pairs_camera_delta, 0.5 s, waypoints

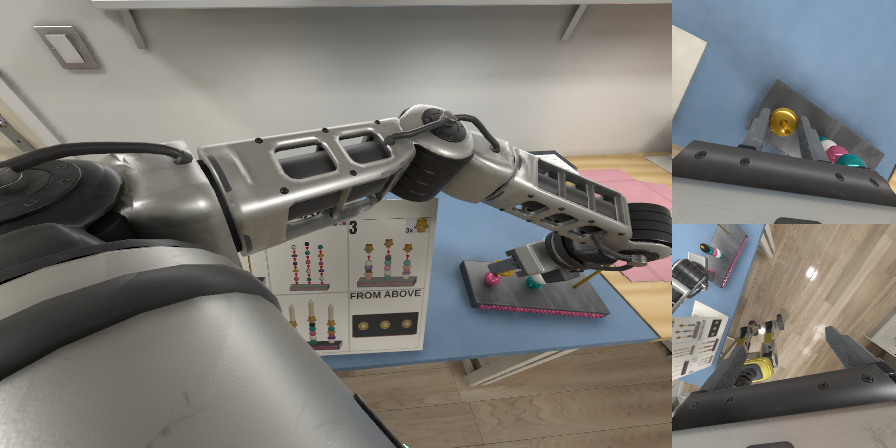R 437 53 -56, 0 67 74, 72 51 -47, 110. L 347 84 495, -11 36 93, 96 -21 20, 38. Base. Head 44 48. Camera 517, 0 -67 -74

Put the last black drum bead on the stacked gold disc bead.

R: position x=+0 y=+1 z=+0 | L: position x=+0 y=+16 z=+18 rotation rx=+0.0 ry=-0.2 rz=-0.7 grip=+12 | base forward=+0 left=+0 turn_left=+0.0 | head pan=-0.9 tilt=-0.4
